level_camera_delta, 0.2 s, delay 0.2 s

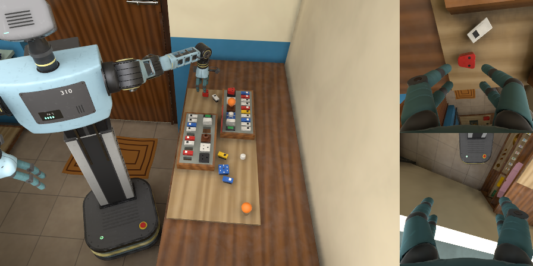R -505 705 412, 0 100 0, 95 0 30, 112, tips 19 -66 131, 19 66 131, -19 66 131, -19 -66 131. L 14 1050 1245, 0 100 0, -18 -1 -98, 52, tips 19 34 131, 19 -34 131, -19 -34 131, -19 34 131. Base. Camera 1132, 0 76 65, 100 0 0

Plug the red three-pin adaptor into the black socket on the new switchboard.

R500500500t500500500i500500500r500500500 L500525500501499499501t500499500i500500500m500500500r500500500 B500500500
